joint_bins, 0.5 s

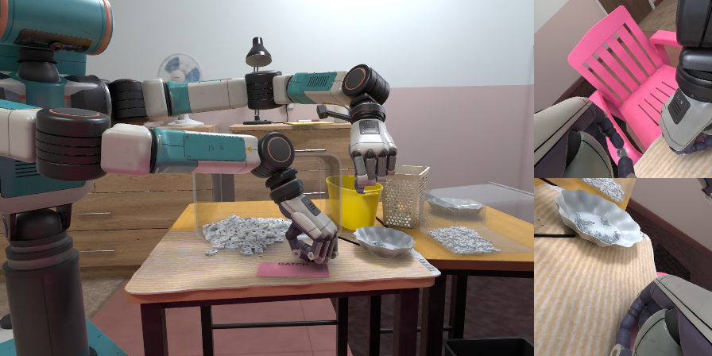R joints 98 -21 -93 50 58 -68 58, 608 286 0, -16 -5 -99, 92 34 -17, 0, tips 18 41 103, 20 53 102, 7 34 80, -8 30 72, -18 31 65. L joints 121 60 -105 73 124 -61 -50, 678 345 137, 0 0 -100, -57 82 0, 0, tips 18 -34 104, 18 -61 105, 7 -34 82, -8 -30 74, -18 -31 66. Torso joints 103. Camera 1015 -254 285, -68 71 -17, 73 69 -2

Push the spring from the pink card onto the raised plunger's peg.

127 128 127 127 127 129 128 0 129 130 127 129 126 127 128 127 125 128 128 125 128 127 126 128 128 128 128 128 128 128 0 128 128 128 128 128 128 128 128 128 128 128 128 128 128 128 128
